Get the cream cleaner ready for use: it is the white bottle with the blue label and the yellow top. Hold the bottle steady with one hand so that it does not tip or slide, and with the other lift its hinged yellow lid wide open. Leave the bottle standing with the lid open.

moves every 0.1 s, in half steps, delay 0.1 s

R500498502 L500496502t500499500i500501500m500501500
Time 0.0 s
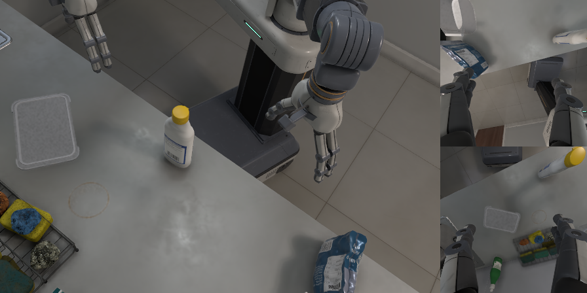C557 R451647402500600500558500418126t500425646i512574647m488574647e462594423 L555648349501600500442500582126t500575645i512426647m488426647e559596372

R504500502498504498500 L497500506500502502500t500491500i500509500m500509500
R508504501499510494500 L493506509499506508500t500488500i500512500m500512500
R512512501498518486500 L486514514500512516500t500489500i500511500m500511500
R518522500495530477500 L479524522499520524500t500492500i500511500m500511500
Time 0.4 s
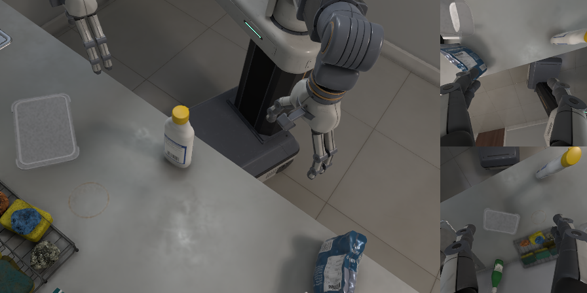C557 R452649402504600500554498416126t500425646i512574647m488574647e462595423 L554649350497600500445498583112t500565646i512436647m488436647e559597373

R524528499493538471500 L475530527498524530500t500493500i500511500m500511500
R528530499492542469500 L472534529500526534500t500494500i500511500m500511500
R531532498492542467500 L470536529500526534500t500494500i500511500m500511500
R528532499494542467500 L470538529500526534500t500494500i500509500m500509500
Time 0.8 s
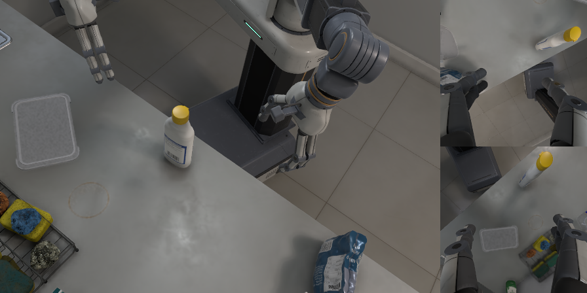C557 R458655401524597491525485404126t500425646i512574647m488574647e457601427 L547656355474597502463488592092t500557646i512448647m488448647e565604377

R528532499494544467500 L468538528500528536500t500493500i500504500m500504500
R530534500492544467500 L471538527500528536500t500492500i500504500m500504500
R530532500492542469500 L471538527500526536500t500499500i500501500m500501500
R530532500492542469500 L468538528500526534500t500493500i500509499m500509499
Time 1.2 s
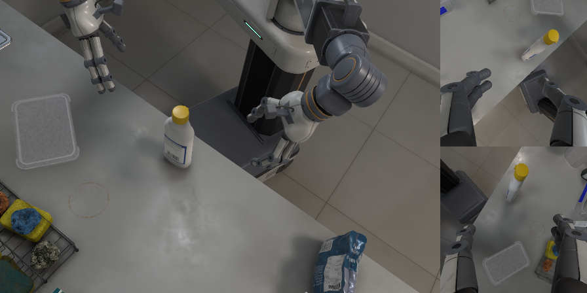C557 R465663400541588476489479403126t500425646i512574647m488574647e453612434 L540665361451587509486482597077t500549646i512455647m488455647e570616380

R528534499492544467500 L470536529500528534500t500499500i500501500m500501500
R530534500492544467500 L469536526498528534500t500496499
R532534500492542469500 L469538526498526536500
R532532500494542469500 L468538528500526536500
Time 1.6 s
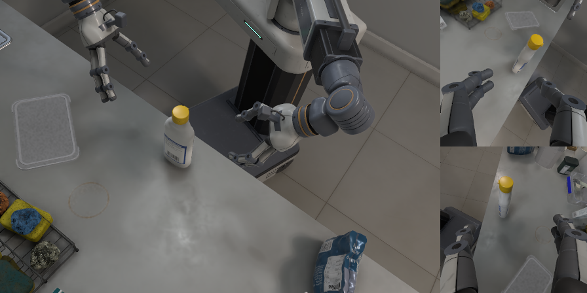C557 R471669399550577459457481412126t500425646i512574647m488574647e455625444 L533672366435574519508482598072t500547646i512458647m488458647e573630379

R530532500494544467500 L467536526500528534500t500499500
R530534500492544467500 L465536526500528534500
R530534500492542469500 L467534526500526534500
R532532498491540471500 L467532526500526532500
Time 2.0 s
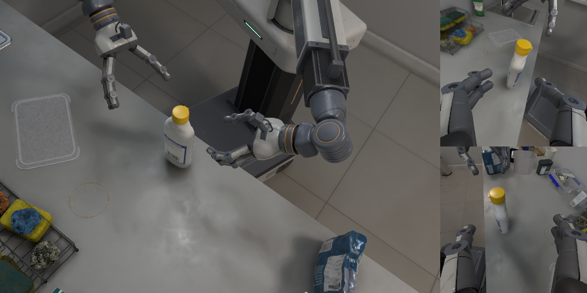C557 R479678398550560437425493434126t500425646i512574647m488574647e462639455 L524682372423552535535489593071t500545645i512457647m488457647e573646377

R528528499493536473500 L469528524499524528500
R524524501495530477500 L473522521499518524500
R518516500496522483500 L480514514500512516500
R512508501499514492500 L489508509501508510500
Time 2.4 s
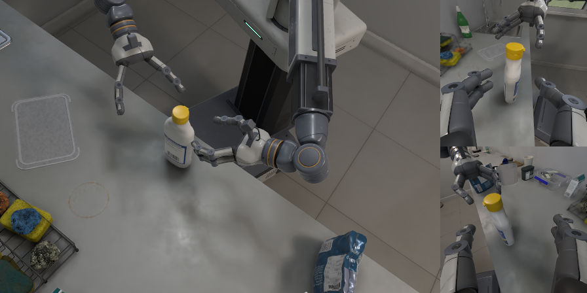C557 R484683397542548423411507455126t500425646i512574647m488574647e471651464 L517688377420537547550498586071t500545645i512457647m488457647e569659373

R506504503498506496500 L495504505499506506500
L498500504
R500498502500500500500
hold
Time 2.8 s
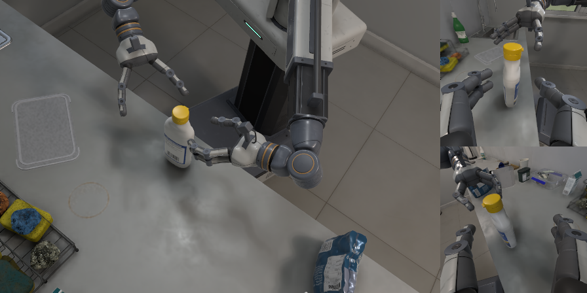C557 R485685397540546421409509459126t500425646i512574647m488574647e474653466 L516689378420534550554501584071t500545645i512457647m488457647e567663372

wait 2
R500496502 L502496502
R502494502
L502496504
hold
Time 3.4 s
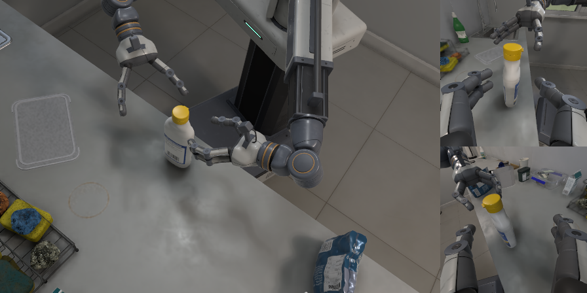C557 R485684397540547421409509459126t500425646i512574647m488574647e474653466 L516688378420534550553500585071t500545645i512457647m488457647e567662372

L500496502
hold
L498498502t500495500i500505500m500505500
R502498502498502498500 L492500503500500498500
R502500500498506496500 L481504508498502496500t500495500
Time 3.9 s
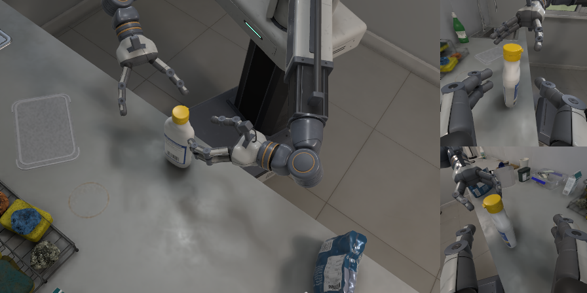C557 R485684397540547421409509459126t500425646i512574647m488574647e474653466 L516688378420534550553500585070t500544645i512457647m488457647e567662372

R504504500499512492500 L464510518495504493500t500495500i500505500m500505500
R508508499497516488500 L450514528495504493500t500495500i500505500m500505500
R508508499495518487500 L450514532495504493500t500495500i500505500m500505500
R508506497495518487500 L458512529497504494500t500495500i500505500m500505500
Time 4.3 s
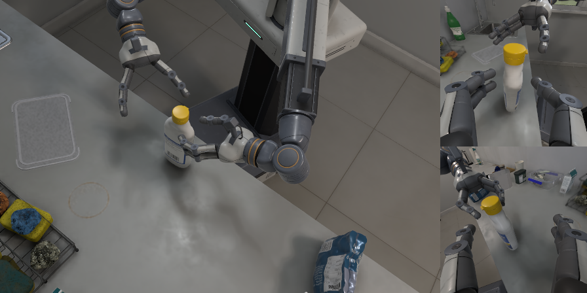C557 R486685397536543418407515466126t500425646i512574647m488574647e477655468 L509691381423538551555500583057t500537645i512463647m488463647e560662374

R508508497498518486500 L471508523497502496500t500495500i500505500m500505500
R508508497498518486500 L482504514t500495500i500506500m500506500
R508508499496518485500 L493500507t500495500i500506500m500506500
R508508499495518487500 L498498504t500495500i500506500m500506500
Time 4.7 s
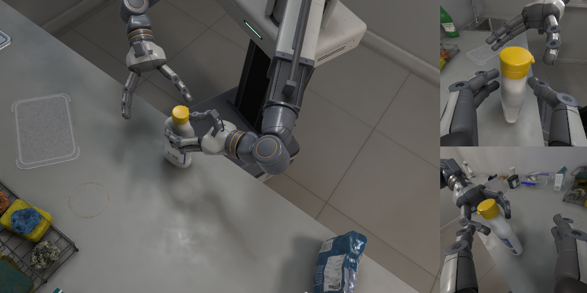C557 R488687395529538412405524479126t500425646i512574647m488574647e482659470 L502693386426542552557500582046t500532645i512469647m488469647e553662378

R506504499497516490500 Lt500495500i500506500m500506500
R506504499499512492500 Lt500499500i500506500m500501500
R504502500499508494500 Li500506500
Lt500494499i500504499m500505499
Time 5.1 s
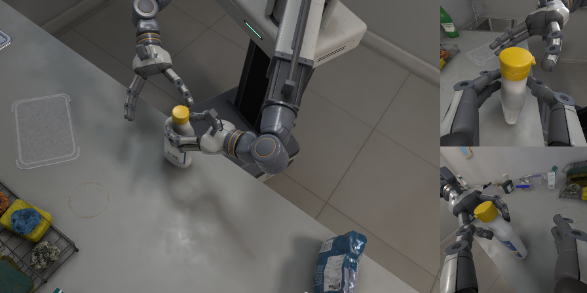C557 R489689395522535409406531489126t500425646i512574647m488574647e487662472 L502693386425542552557500582038t500528646i512475647m488472647e553662378

Lt500485496i500509497m500512497
Lt500478493i500515495m500518495
Lt500477492i500517494m500519494
Lm500520494
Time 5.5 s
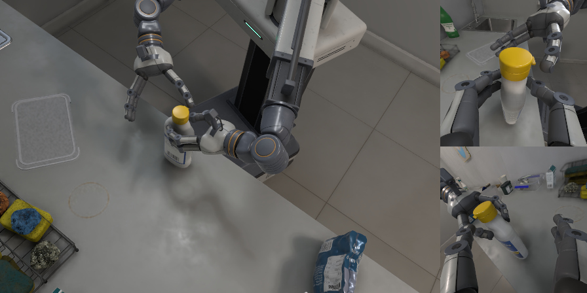C557 R489689395521534408406533491126t500425646i512574647m488574647e488663472 L502693386425542552557500582036t500527646i512476647m488473647e553662378

R500498498 Lt500478492i500517494
R493500491 L502500502
R488500484 L502502502
R488500484 L502504502
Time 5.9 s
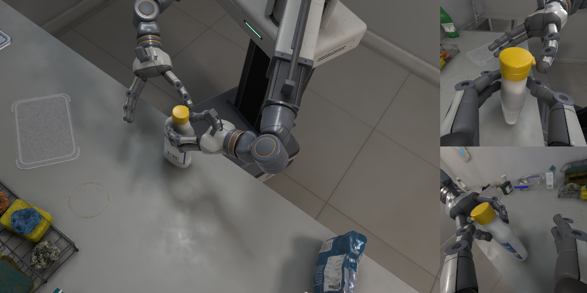C557 R488689394521534408406533491126t500425646i512574647m488574647e487663471 L501693386425542552557500582035t500526645i512476647m488473647e553662379

R493498489
R497494496 L504504502498502500500
R496490498 L503504504
R496486498t500502501 L503504504498500500500
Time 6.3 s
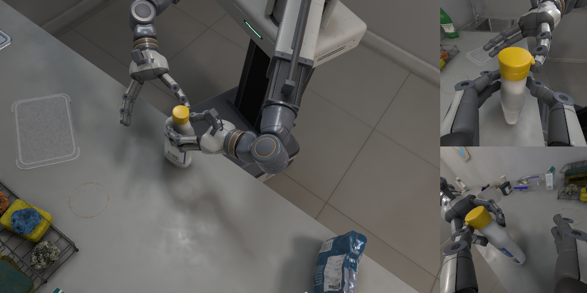C557 R487689391521534408406532490126t500423645i512574647m488574647e485663469 L502693386426542552557501582035t500526645i512476647m488473647e553662378

R498484498t500503501 L503504504498500502500
R498482498 L503504504
R496478498t500503501 L503504506498500500500i500519494
R495476495
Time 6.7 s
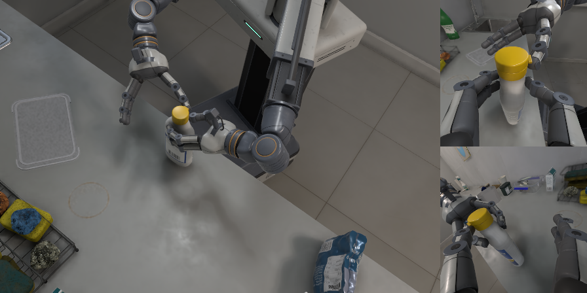C557 R487688391521534409405531490126t500424645i512574647m488574647e485661468 L502693386425542551557502582035t500525645i512475647m488472647e553662379

R493480491t500504502 L502504502
R493482489500502498500t500502501 L498504498500500500500
R494480487t500499500 L497504496502500498500
R492480485 L497504496
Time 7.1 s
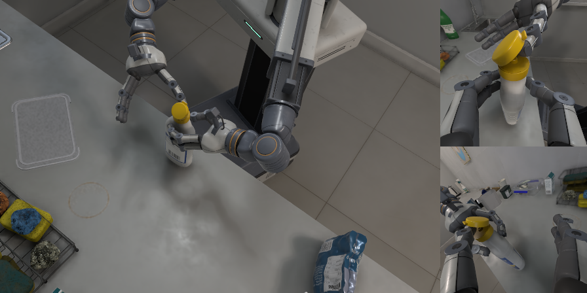C557 R485683389521534408406532491126t500426646i512574647m488574647e484658467 L502694387425542552557501582035t500526645i512475647m488472647e554662379

R488480482 L496504498500500498500
R486480482 L498504498500500498500
R484484480
R483490476
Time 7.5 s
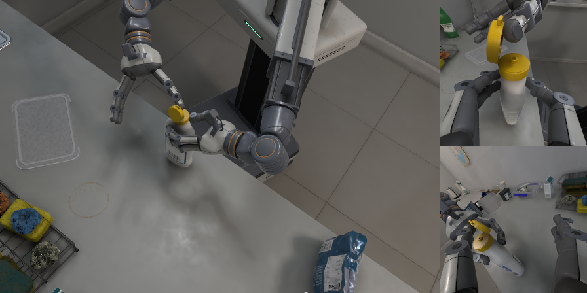C557 R483679385521534408406533491126t500425646i512574647m488574647e482655463 L502693386426542552557500582035t500526645i512476647m488472647e553662378

R483494474
R483502476
R483508478
R486512480
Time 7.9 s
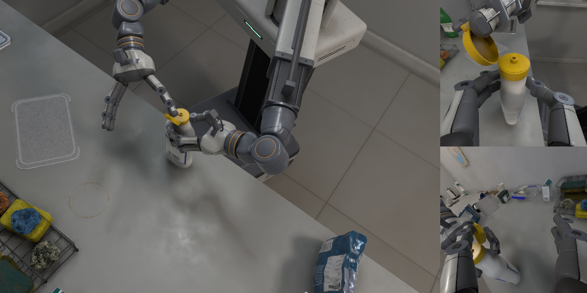C557 R479679379521534408406533491126t500424646i512574647m488574647e479655458 L502694386426542552557500582035t500526645i512476647m488473647e553662378

R490512487
R495506493
hold
hold
